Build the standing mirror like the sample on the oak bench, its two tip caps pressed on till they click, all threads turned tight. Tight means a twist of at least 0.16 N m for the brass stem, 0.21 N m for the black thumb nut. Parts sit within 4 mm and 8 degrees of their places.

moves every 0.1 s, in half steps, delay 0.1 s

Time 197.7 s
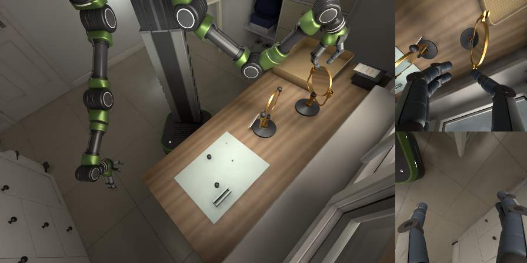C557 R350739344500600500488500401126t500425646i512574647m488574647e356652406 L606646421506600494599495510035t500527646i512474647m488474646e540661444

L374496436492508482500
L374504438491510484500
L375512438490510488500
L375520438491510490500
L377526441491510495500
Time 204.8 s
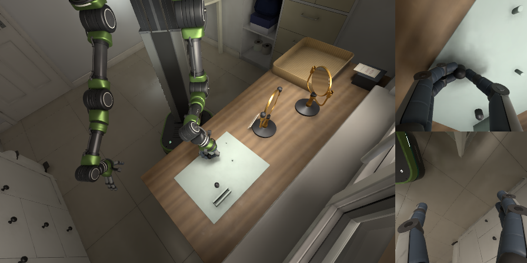C557 R350739344500600500488500401126t500425646i512574647m488574647e356652407 L481727360501600500597499475013t500515644i512485647m488485646e472691448

L574424495500496500500
L596424494500494500500
L611426497500494500500
L617432499500494500500
L622436503500494500500
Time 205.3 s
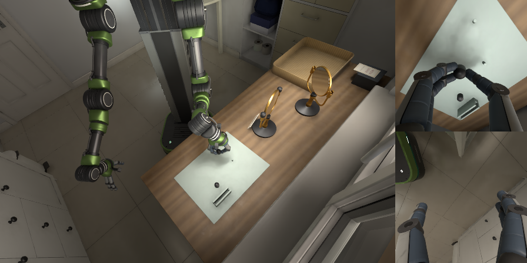C557 R350740344500600500488500401126t500425646i512574647m488574647e356652407 L498711359500600500598500478013t500515644i512485646m488485646e477689442

L623440506500492500500
L626440511500492500500
L624442515501492498500
L625446519501492498500
L623448523501492498500
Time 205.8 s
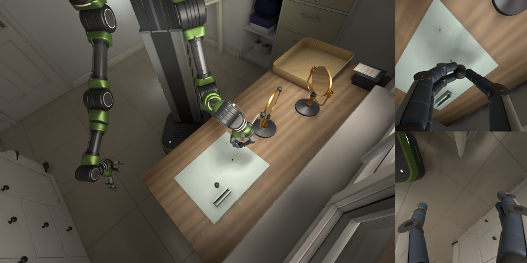C557 R350739344500600500488500401126t500425646i512574647m488574647e356652407 L525698360500600500599500484013t500515644i512485647m488485646e487685434

L624450527500492500500
L625450532500492500500
L624452534498490499500
L623452537499490497500
L621454541501492498500t500480491m500518492
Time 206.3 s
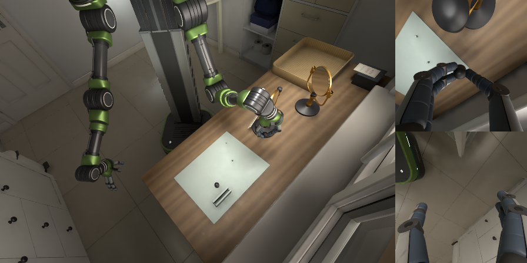C557 R350739344500600500488500401126t500425646i512574647m488574647e356652407 L555687367499600500600501491013t500515644i512485647m488485646e500680430

L621454548501492498500
L620458551500492500500
L618458555498490499500
L617460559500492500500
L616460563501492498500
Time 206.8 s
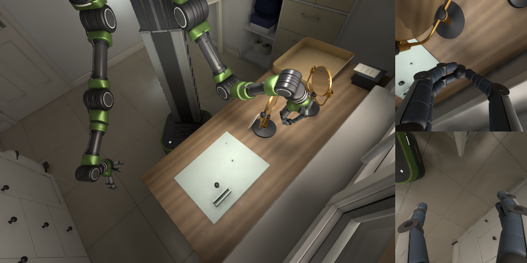C557 R350739344500600500488500401126t500425646i512574647m488574647e356652407 L579679376499600500600501497013t500515645i512485646m488485646e516672429

L614462568501492498500
L610464571499492497500
L609468575498492499500
L608470579498492499500
L606474583500492500500
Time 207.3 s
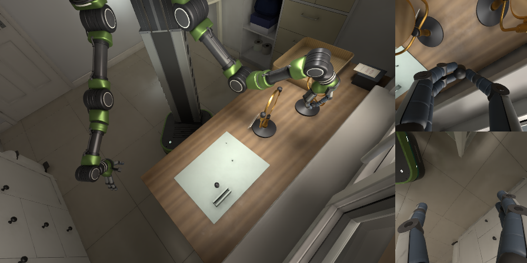C557 R350739344500600500488500401126t500425646i512574647m488574647e356652407 L606671393499600500600501503013t500515645i512485646m488485646e531664433

L602478583501492498500
L591486579
L579494571501496498500t500479490i500520491m500519491
L560502553
L543508534499496497500
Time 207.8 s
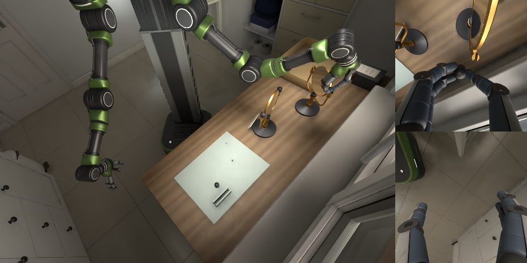C557 R350739344500600500488500401126t500425646i512574647m488574647e356652407 L624669407499600500600501507013t500515645i512485646m488485646e542657440

L524508517
hold
hold
hold
hold
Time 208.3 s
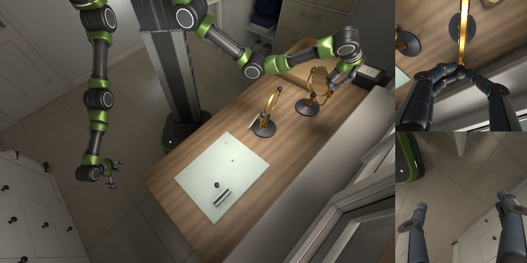C557 R350739344500600500488500401126t500425646i512574647m488574647e356652407 L629670410500600500600500508012t500515645i512485646m488485646e543656441

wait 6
L495496502
hold
hold
hold
L499498504
L499500504
L499504504
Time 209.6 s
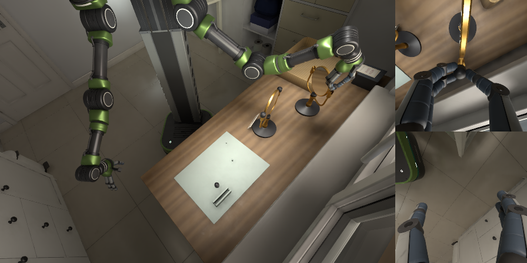C557 R350739344500600500488500401126t500425646i512574647m488574647e356652407 L629670410500600500600500508012t500515645i512485646m488485646e543656441

L499506502
L499508502
L499508502502502501500
L497508503
L497508503
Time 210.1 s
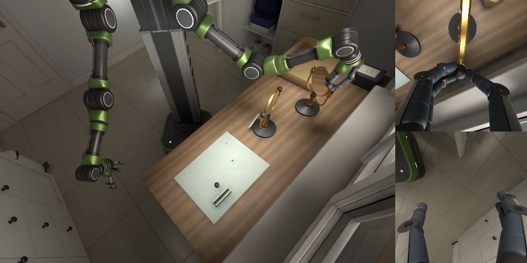C557 R350739344500600500488500401126t500425646i512574647m488574647e356652407 L629672410500600501600500508012t500515645i512485646m488485646e542657441

L497508503
L499508502
L499508502
L499508502
L497508503
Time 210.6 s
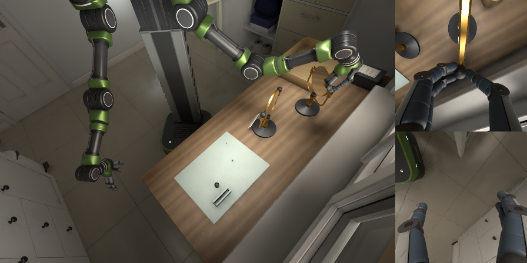C557 R350739344500600500488500401126t500425646i512574647m488574647e356652407 L629674410500600501600500508012t500515645i512485646m488485646e542658441

L497508503
L497508503
L499508502
L499510502t500477489i500522490m500522489
Lt500474487i500525488m500524488
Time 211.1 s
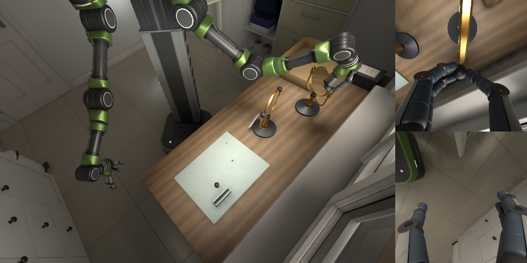C557 R350739344500600500488500401126t500425646i512574647m488574647e356652407 L629676410500600501600500508012t500515644i512485646m488485646e541658441

L499498502t500473486i500526487m500525487
hold
hold
hold
hold
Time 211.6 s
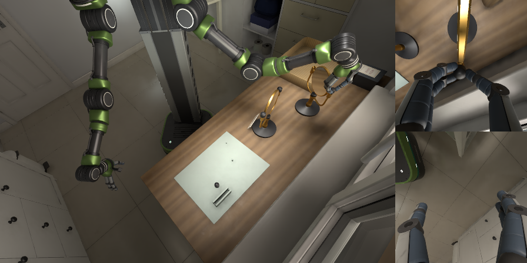C557 R350739344500600500489500401126t500425646i512574647m488574647e356652407 L629676410500600501600500508012t500515644i512486646m488485646e541658441

hold
L497494503
L499492502
L499488502
L499488502
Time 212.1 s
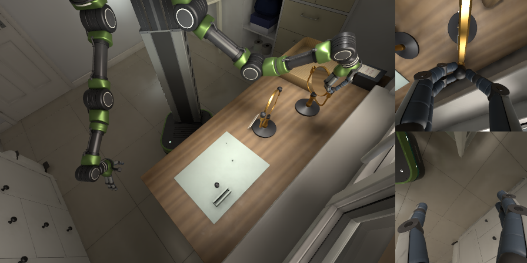C557 R350739344500600500488500401126t500425646i512574647m488574647e356652407 L629675410500600501600500507012t500515644i512486646m488485646e542658441

L497490501
hold
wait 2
L499498504
L501500504498498499500
L502502507
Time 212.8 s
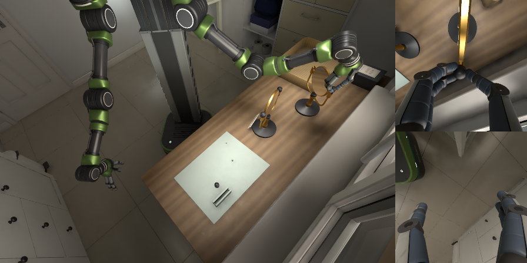C557 R350739344500600500488500401126t500425646i512574647m488574647e356652407 L629674410500600501600500508012t500515644i512486646m488485646e542657441

L500504506
L499506504
L499506502498500499500
L499508502
L499508504
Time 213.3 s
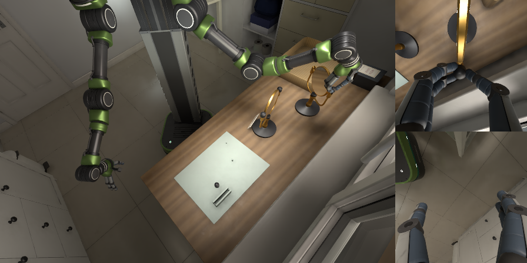C557 R350739344500600500488500401126t500425646i512574647m488574647e356652407 L629676410500600500600500508012t500515644i512486646m488485646e541658442

L497508503
hold
hold
hold
L499502502
L499508502
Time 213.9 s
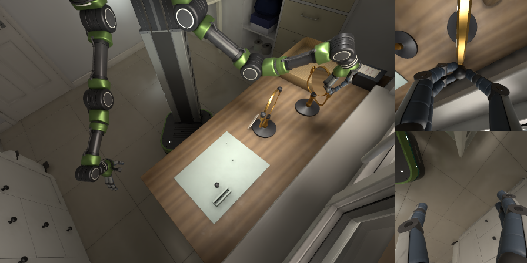C557 R350739344500600500488500401126t500425646i512574647m488574647e356652407 L629677411500600499600500508012t500515644i512486646m488485646e541659442

L499514502
L499518504
L499524504
L499526504
L499528502
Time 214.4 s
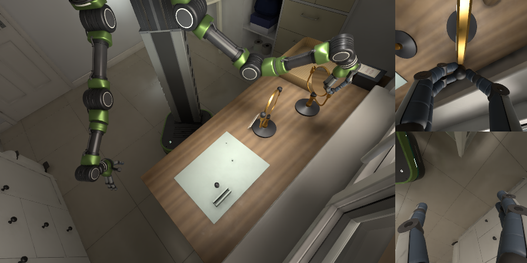C557 R350739344500600500488500401126t500425646i512574647m488574647e356651407 L629678410501600499600499508012t500515644i512486646m488486645e541659442

L499530504t500471483i500524489m500522490
L499532504
hold
L499534504
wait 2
L499534504
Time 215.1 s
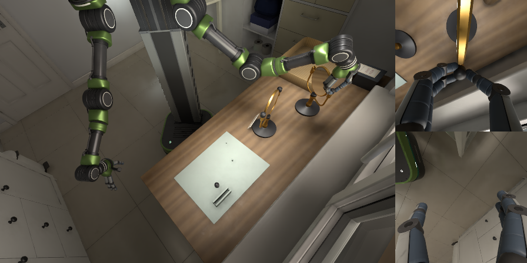C557 R349740344500600500488500401126t500425646i512574647m488574647e356651406 L629678410501600499600499508012t500515644i512486645m488486645e541659442

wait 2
L499526504
L499518504
L499512504
L499504504
L499496504
L499492504
L499490504
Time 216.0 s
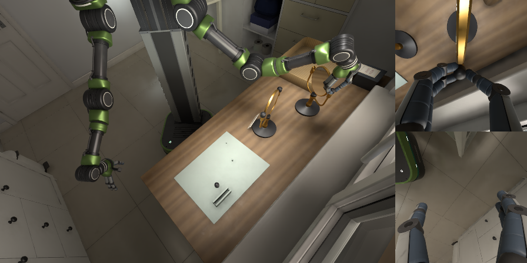C557 R350739344500600500489500401126t500425646i512574647m488574647e356652407 L629678410500600499600500508012t500515644i512486646m488485645e541659442

hold
hold
L497496503500500500500
hold
hold
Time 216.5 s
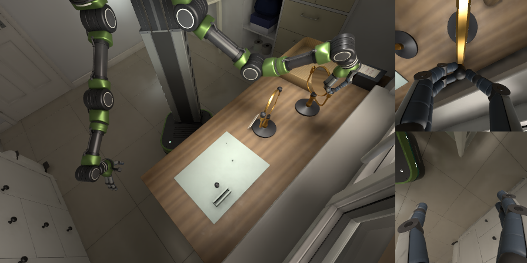C557 R350739344500600500488500401126t500425646i512574647m488574647e356652407 L629677411499600499600501508012t500515644i512486646m488485645e541658442

hold
Lt500475488i500521491m500520492
Lt500489496i500509497m500509497
Lt500501500i500499500m500499500
Lt500501500i500498500m500498500
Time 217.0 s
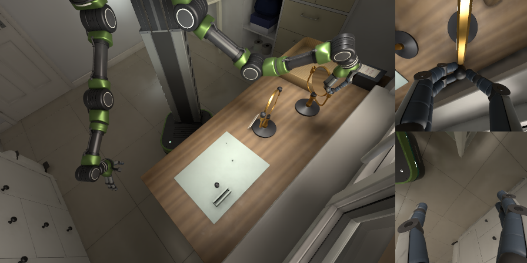C557 R350739344500600500488500401126t500425646i512574647m488574647e356652407 L629677411499600499600501508014t500516644i512485646m488485646e541658442

Lt500502500i500497500m500497500
Lt500503500i500497500m500496500
Lt500508500i500490500m500492500
Lt500508500i500492500
Lt500506501i500494500m500495501
hold
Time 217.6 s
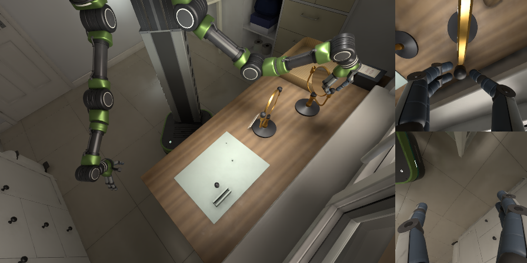C557 R350739344500600500488500401126t500425646i512574647m488574647e356652407 L629677411499600500600501508034t500526645i512475646m488475646e541658442

hold
L497484501
L497466501
L494450498501500498500
L487448495
L467458484
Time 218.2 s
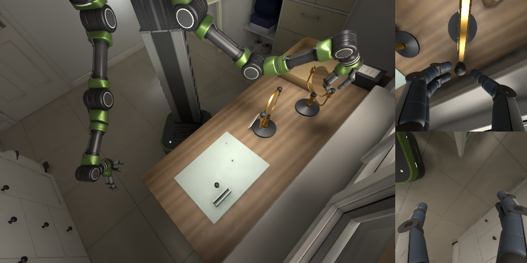C557 R350739344500600500488500401126t500425646i512574647m488574647e356652407 L629672410500600500600500508035t500527646i512474646m488474647e542656441

L445470470500498500500
L421488455
L400502441
L389514435500498500500
L384520431
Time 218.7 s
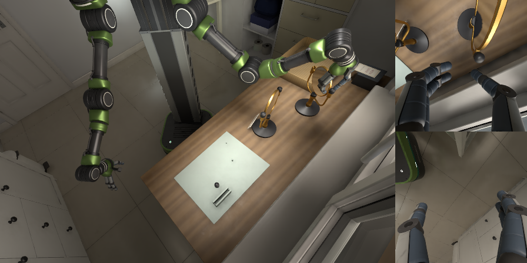C557 R350739344500600500488500401126t500425646i512574647m488574647e356652407 L615668401500600500600500509035t500527646i512474646m488474647e534662436

L384526431
L384530431499498502500
L384532431
L386534434500496500500
L386534434
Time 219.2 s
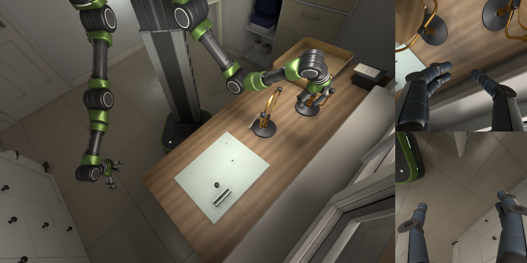C557 R350739344500600500489500401126t500425646i512574647m488574647e356652407 L590674386500600499599500511035t500527646i512474646m488474647e519671430

L386536434
L386538432499498502500
L386538432499498502500
L388540432
L388540434500498500500
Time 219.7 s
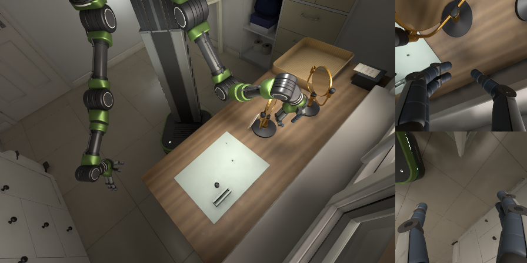C557 R350739344500600500488500401126t500425646i512574647m488574647e356652407 L566683371501600500599499513035t500527646i512474646m488474647e505676427

L388540434
L388540432500496500500
L388542434
L388542434
L388544434499498502500
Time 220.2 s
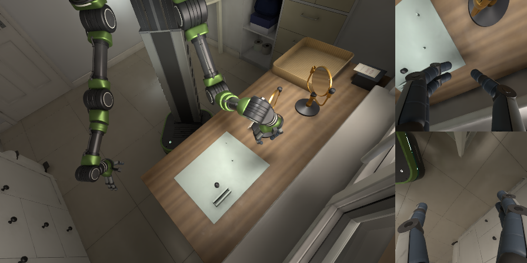C557 R350739344500600500488500401126t500425646i512574647m488574647e356652407 L539693354501600500599499515035t500527646i512474646m488474647e493678423

L388544432
L390544433500498500500
L389544435500498500500
L389546435
L389548435
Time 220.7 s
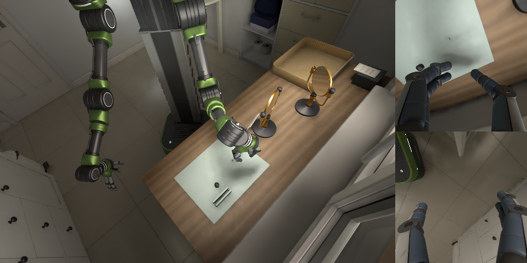C557 R350740344500600500488500401126t500425646i512574647m488574647e356652407 L518702341501600501599499516035t500527646i512474646m488474647e483676417

L391550436497498501500
L393552436
L404550442500498500500
L416548451500498500500
L436540464
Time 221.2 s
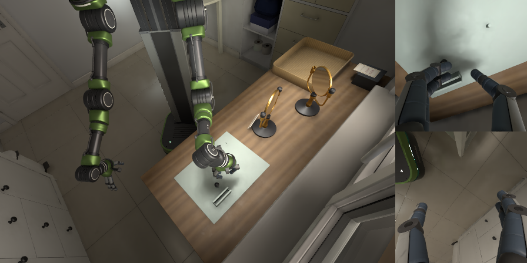C557 R350740344500600500488500401126t500425646i512574647m488574647e356652407 L495714327501600501598499517035t500527646i512474646m488474647e475669408

L456534476
L477520487
L491510497
hold
hold
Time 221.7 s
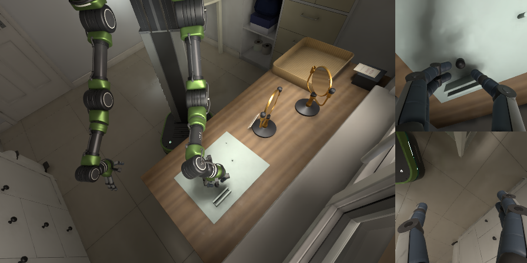C557 R350740344500600500488500401126t500425646i512574647m488574647e356652407 L487720322501600500598499518035t500527646i512474646m488474647e472667406

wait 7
L501498503
hold
hold
L502510501
L502524501499500502500
L502540501
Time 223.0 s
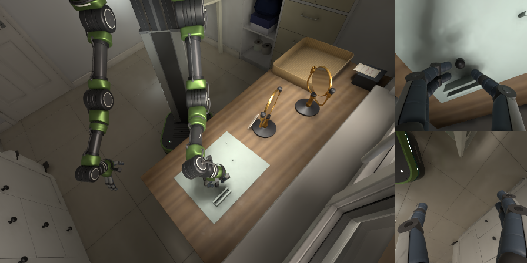C557 R350740344500600500488500401126t500425646i512574647m488574647e356652407 L488722322500600500598500518035t500527646i512474646m488474647e472667406

L501548503
L501544503
L499534504
L499518504
hold
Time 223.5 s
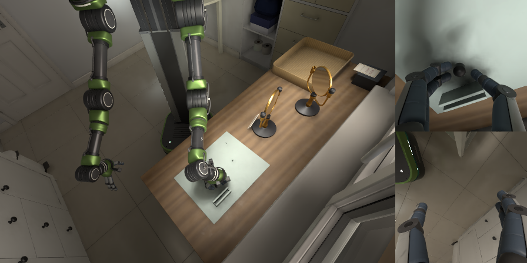C557 R350740344500600500488500401126t500425646i512574647m488574647e356652407 L488730322500600500598500518035t500527646i512474646m488474647e473666405

hold
Lt500496500i500504500m500504500
Lt500495500m500505500
Lt500495500i500505500m500505500
Lt500495500i500505500m500505500
Lt500495500i500505500m500505500
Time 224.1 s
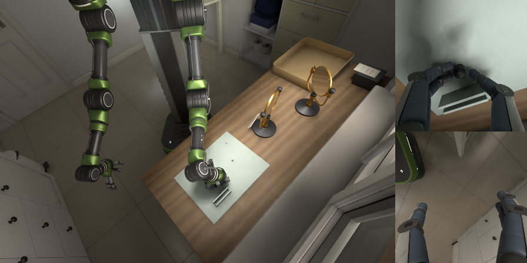C557 R350740344500600500488500401126t500425646i512574647m488574647e356652407 L488730322500600500598500518026t500522646i512479646m488479647e473666406

Lt500495500i500505500m500505500
Lt500495500i500505500m500505500
Lt500497500i500505500m500505500
Lt500494497i500504498m500505498
Lt500482491i500513494m500513494
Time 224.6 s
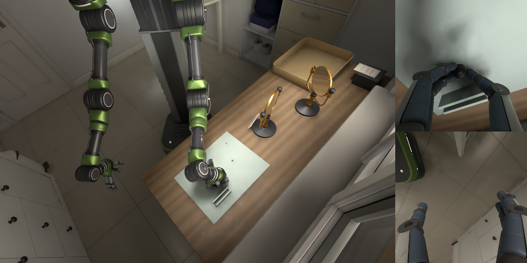C557 R350740344500600500488500401126t500425646i512574647m488574647e356652407 L488730322500600500598500518016t500518646i512484647m488484647e473666406

Lt500472484i500521490m500521489
Lt500470483i500523489m500524488
Lt500472485i500524489
Lt500473485
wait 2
L501480503
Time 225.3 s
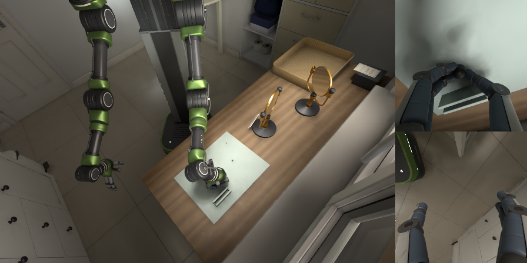C557 R350740344500600500488500401126t500425646i512574647m488574647e356652407 L488730322500600500598500518012t500514644i512484646m488485646e473666406

L503460503
L516434510
L531416520500498500500
L552406532
L571406545498498499500
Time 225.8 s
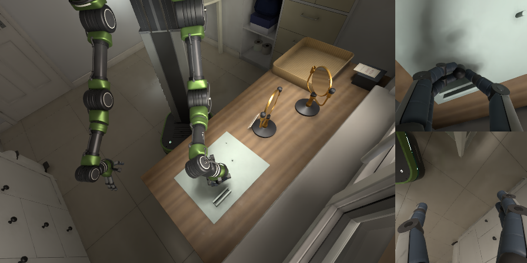C557 R350740344500600500488500401126t500425646i512574647m488574647e356652407 L492717324500600500598500519012t500514644i512484646m488485646e475669408

L585412554
L591418560
L594424563498498499500
L597430567
L597434569499498497500
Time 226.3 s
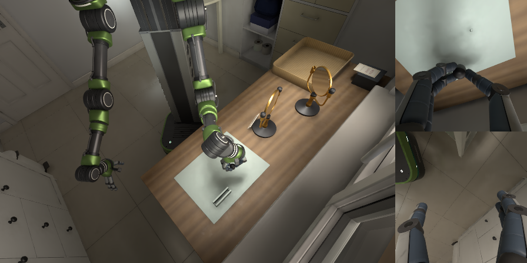C557 R350740344500600500488500401126t500425646i512574647m488574647e356652407 L512699337500600498598500520012t500514644i512484646m488485646e483674415

L598438571497500497500
L596440575
L598442577497498497500t500474486i500524488m500524488
L598444577
L598446577
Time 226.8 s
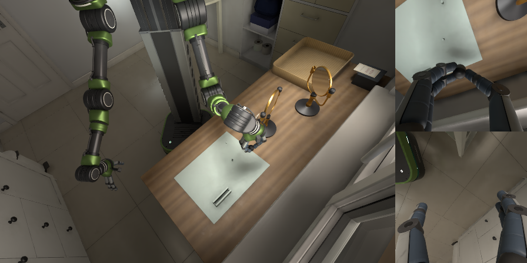C557 R350739344500600500488500401126t500425646i512574647m488574647e356652407 L533687352502600496598499520012t500514644i512485646m488485646e492677421

L597448579
L596450581
L598452584503498499500
L597452586
L595454585503498499500
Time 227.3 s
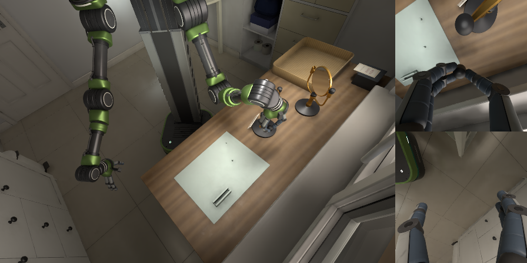C557 R350739344500600500488500401126t500425646i512574647m488574647e356652407 L555676370502600496598499521012t500514644i512485646m488485646e503676425

L594454587
L594456589503498499500
L593458591502498501500
L592460592504498501500
L592462594
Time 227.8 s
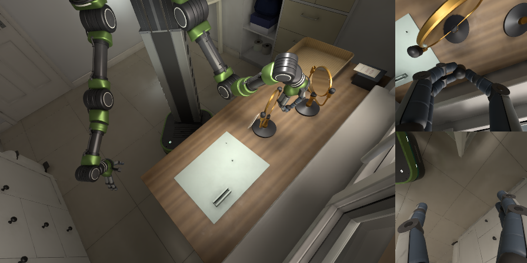C557 R350739344500600500488500401126t500425646i512574647m488574647e356652407 L576667388501600498597499522012t500514644i512485646m488485646e516673430

L590462594
L589464596502498501500
L588468597
L587470601
L586474603
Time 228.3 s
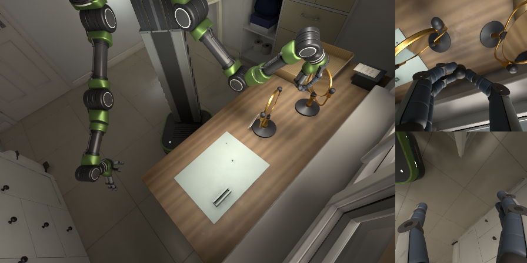C557 R350739344500600500488500401126t500425646i512574647m488574647e356652407 L595660409500600499597500523012t500514644i512485646m488485646e529668437

L584476604
L583482606500498500500
L582486608
L579494611
L575504612
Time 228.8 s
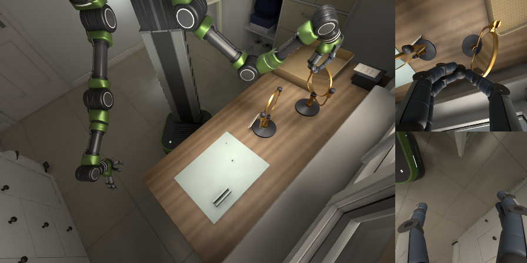C557 R350739344500600500488500401126t500425646i512574647m488574647e356652407 L614657431499600499597501524012t500514644i512485646m488485646e540662449

L567518611t500474487i500525488
L558534606
L542546589
L526554571
L512550545
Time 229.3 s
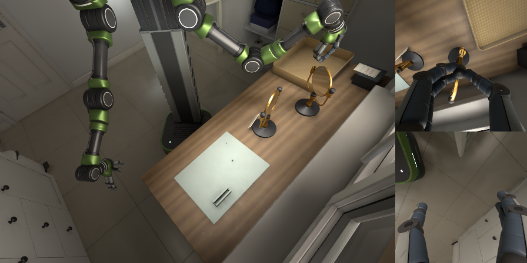C557 R350739344500600500488500401126t500425646i512574647m488574647e356651406 L626665452499600499597501524012t500514644i512485646m488486646e543663460

L503540527
L500524513
hold
hold
hold
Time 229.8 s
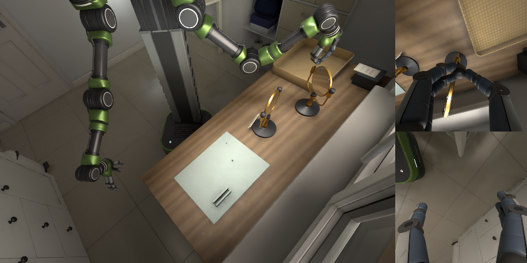C557 R350739344500600500488500401126t500425646i512574647m488574647e356651406 L627670455500600499597500524012t500514644i512485646m488486646e541665462

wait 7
L497498503
hold
hold
hold
L497498501t500475488i500525487m500525488
L493500502
L489500500
L485502501502500501500
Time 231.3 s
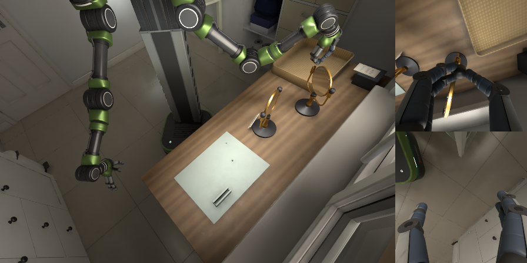C557 R350739344500600500488500401126t500425646i512574647m488574647e356651406 L626670455500600499597500524012t500515644i512485645m488486646e540666462

L485502499
L489504500
L493506502
L497510503
L499510504
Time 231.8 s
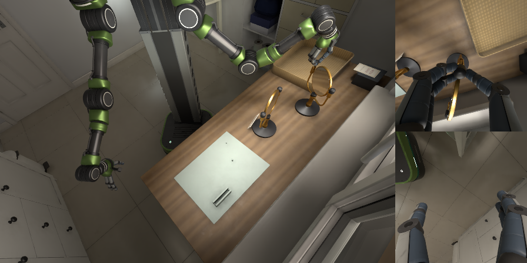C557 R350739344500600500488500401126t500425646i512574647m488574647e356651406 L624672455500600500597500524012t500515644i512485645m488486646e539667462

L499510502
L499510502
L497510501
L497510503
L497510503
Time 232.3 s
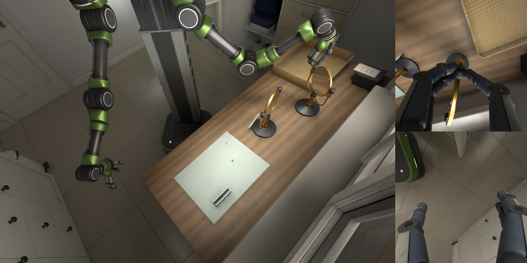C557 R350739344500600500488500401126t500425646i512574647m488574647e356651406 L624674455500600500597500524012t500515644i512485645m488486646e538668462

L499510504
L499508502
L499508502
hold
hold
